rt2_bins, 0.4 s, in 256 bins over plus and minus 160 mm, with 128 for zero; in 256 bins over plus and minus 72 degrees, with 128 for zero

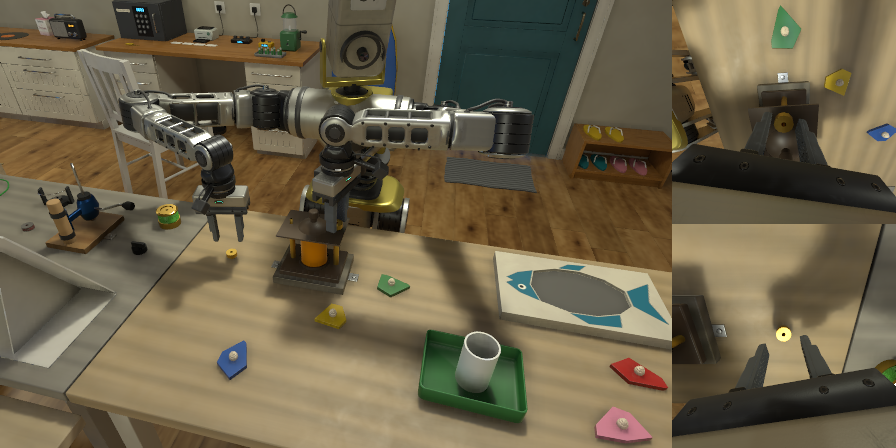R 344 -219 65, 0 1 -100, 23 -97 -1, 45. L 344 37 152, 0 0 -100, 96 -29 0, 35. Base. Camera 1050 196 659, -79 -18 -58, -23 97 1

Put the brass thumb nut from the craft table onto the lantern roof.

0 128 128 128 128 128 128 151 128 128 128 128 128 213 175 128 128 128
